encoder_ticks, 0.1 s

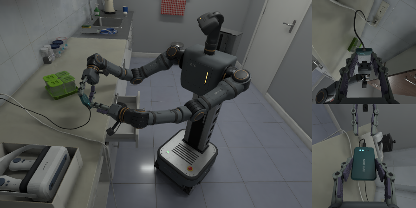R joints 43 36 85 75 -75 76, 681 -287 1002, 69 60 -40, 52 -2 85, 61. L joints 60 -19 49 60 -69 56, 691 -177 1000, 24 -96 -17, 52 -3 86, 40. Torso joints 550. Camera 1022 441 1537, -61 -51 -60, -67 74 6
2533,2456,3019,2907,1193,2916,61,2735,1830,2601,2732,1269,2683,40,550

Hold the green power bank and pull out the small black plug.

2532,2457,3019,2908,1194,2915,52,2794,1820,2484,2751,1313,2643,40,550
